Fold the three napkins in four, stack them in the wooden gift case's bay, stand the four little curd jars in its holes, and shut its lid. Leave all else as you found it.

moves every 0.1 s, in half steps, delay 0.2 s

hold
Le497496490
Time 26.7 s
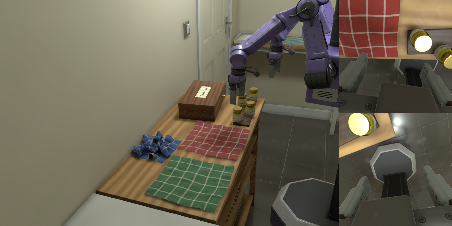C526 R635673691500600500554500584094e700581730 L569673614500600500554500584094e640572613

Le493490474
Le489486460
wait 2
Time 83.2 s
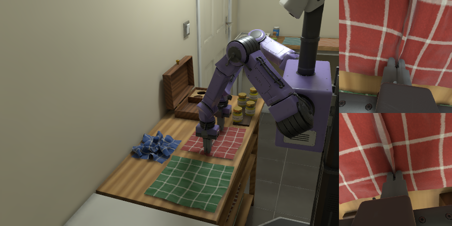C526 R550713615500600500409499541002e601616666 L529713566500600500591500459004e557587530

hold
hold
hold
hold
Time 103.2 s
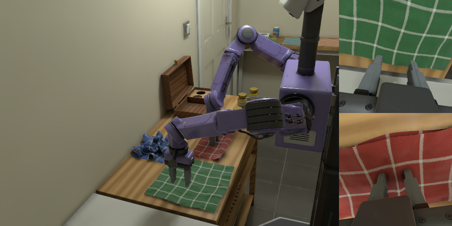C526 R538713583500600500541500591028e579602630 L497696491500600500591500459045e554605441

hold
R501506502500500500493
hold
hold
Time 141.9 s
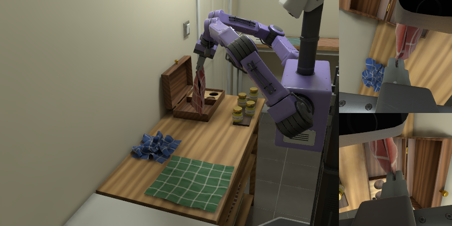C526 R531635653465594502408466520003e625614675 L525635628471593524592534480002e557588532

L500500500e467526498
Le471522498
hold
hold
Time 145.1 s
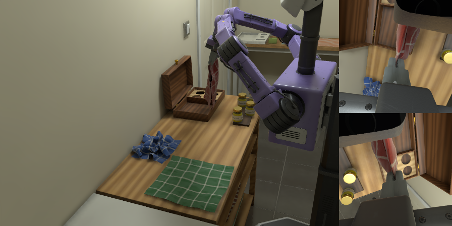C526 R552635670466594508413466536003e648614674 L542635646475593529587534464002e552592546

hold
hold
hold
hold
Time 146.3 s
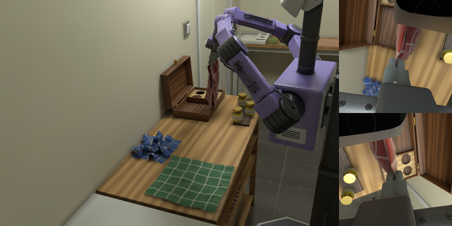C526 R552635670466594508413466536003e648614674 L542635646475593529587534464002e551592546

hold
hold
hold
hold
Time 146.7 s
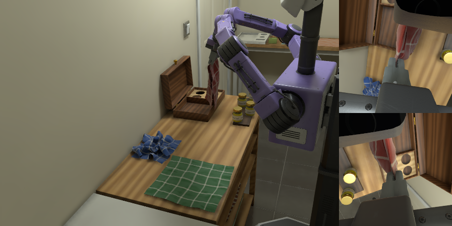C526 R552635670466594508413466536003e648614674 L542635646475593529587534464002e551592546

hold
hold
hold
hold
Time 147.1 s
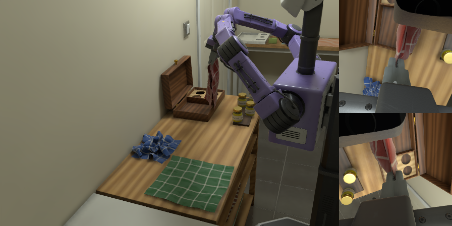C526 R552635670466594508413466536003e648614674 L542635646475593529587534464002e551592546

hold
hold
hold
hold
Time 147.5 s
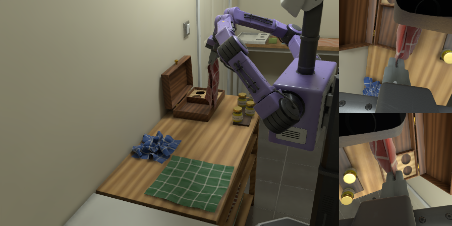C526 R552635670466594508413466536003e648614674 L542635646475593529587534464002e551592546

hold
hold
hold
hold
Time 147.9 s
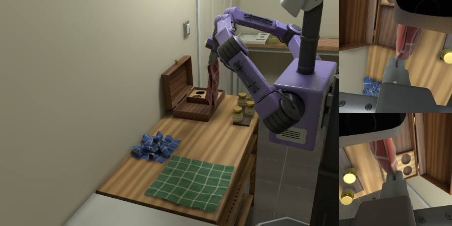C526 R552635670466594508413466536003e648614674 L542635646475593529587534464002e551592546

hold
hold
hold
hold
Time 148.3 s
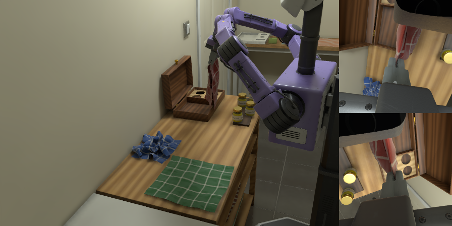C526 R552635670466594508413466536003e648614674 L542635646475593529587534464002e551592546

hold
hold
R507500496 L507500496
R513502495499500498500 L515502494499500498500
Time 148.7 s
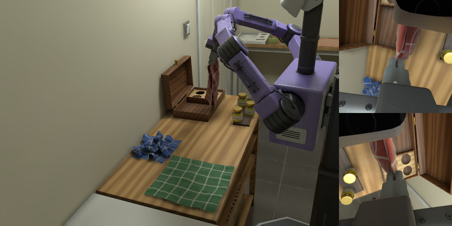C526 R552635670466594508413466536003e648614674 L542635646475593529587534464002e551592546

R525504491498500497500 L525502488498500497500
R533504486497500495500 L535504485499500494500
R541508484498498492500 L542506481498500492500
R547512481498498492500 L546512479498500492500
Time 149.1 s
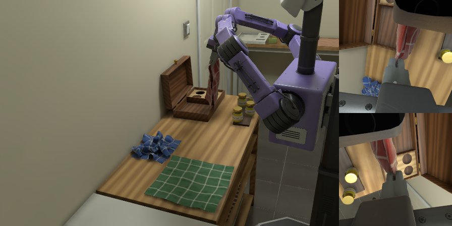C526 R554635669467594508413466536003e649614675 L543635645476593528587534464002e552591546

R545522482497498490500 L544522480498500492500
R537530484 L539530483496500493500
R522542490496500493500 L524542489496498493500
R508548498 L509548495e486512503
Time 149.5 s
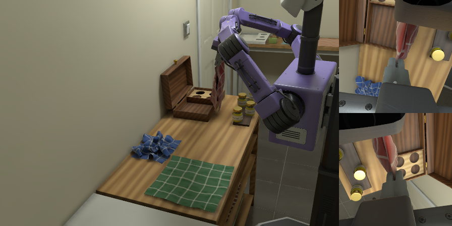C526 R561638666471595506411471536003e655615675 L551638642480594528588529464002e552589543

R490550506499500498500 L490550503499500498500
R475544509 L475544509
R464536513502500503500 L462536514502500503500
R457526517503500505500 L455526518503500505500
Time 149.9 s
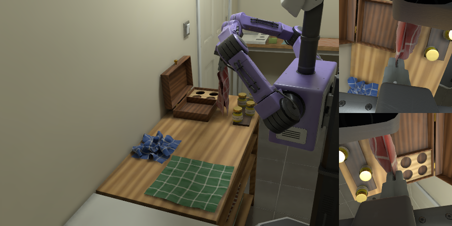C526 R562645666473596505411473536003e656618676 L552645641482595526589527464002e550591544

R451520518504500507500e470510503 L451518518504500507500
R448514522505500509500 L449514519503500510500
R445512521503500510500 L447512520503500510500
R445510521503500510500 L447512520503500510500
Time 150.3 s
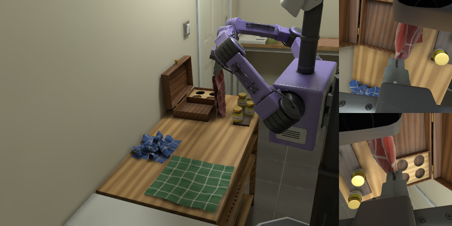C526 R555649668471595506411471536003e651619676 L545649644480594527588530464002e548594546

R447510520503500510500 L447512520503500510500
R447512520506500510500 L447512520505500509500
R448514522506500510500 L447514520505500509500
R448516522506500510500 L447516520506500510500
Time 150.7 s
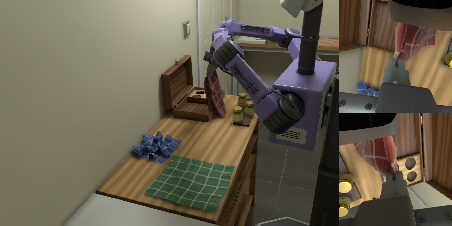C526 R548651671467594507413466536003e647619676 L538651647475593529587534464002e548596547

R450518521504500511500 L447516520504500511500e492524514
R450518521504500511500e475516500 L449518519504500511500e492526514
R449520519505500513500 L449520519504500511500e492526514
R449520519505500513500 L450522521505500513500
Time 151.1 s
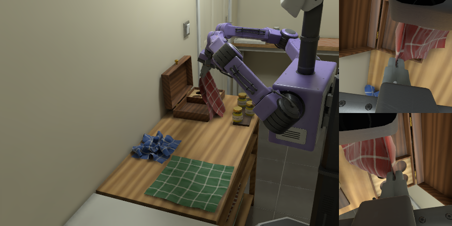C526 R539654675461592510415460534003e642620676 L529654651470590531585540465002e547601550

R449520519505500513500 L450522521505500513500
R452522520504500511500 L452522520506500510500
R453526519504500511500 L451524518506500510500
R453528519504500511500 L452528517506500510500
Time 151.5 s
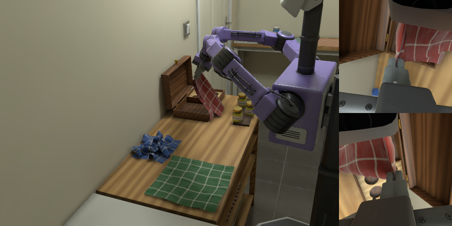C526 R531657678455589512418454533003e637622676 L521657654464587533582546466002e546605553

R457532517506500510500 L457532517504500511500
R459534516506500510500 L460536515504500511500
R465540515505500509500 L465538515503500510500
R466542512503500510500e484526500 L466542512503500510500
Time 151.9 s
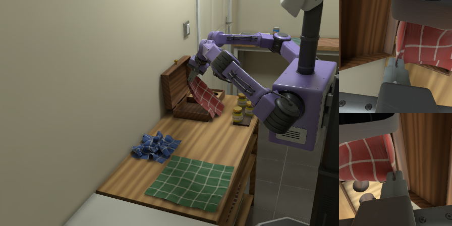C526 R524662681451586514420449532003e634624675 L514662657460584535579551467002e546609555

R470546512502500508500 L470546512
R472548511502500508500 L474548510503500505500
R475548509 L475548509503500505500
R479548507503500505500 L477548508503500505500
